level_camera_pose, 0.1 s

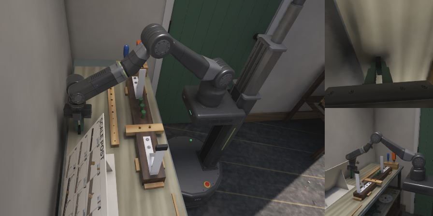R -243 838 669, 2 98 -17, 99 0 14, 11. Base. Camera 871, 12 69 71, 99 -17 0
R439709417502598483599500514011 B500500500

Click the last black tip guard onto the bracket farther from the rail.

R439709417502598483599500514000
